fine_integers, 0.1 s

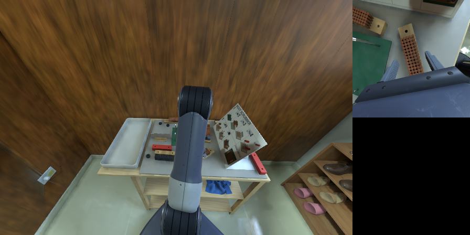R 217 -396 881, -13 -44 -89, -95 31 -1, 73. Base. Camera -1 90 1565, 54 -58 -61, -73 -68 0
21659,-39601,88124,16062,-22147,4029,7348,0,0,0

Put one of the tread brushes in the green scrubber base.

21310,-40414,86428,15985,-22192,4020,7348,2,5,0
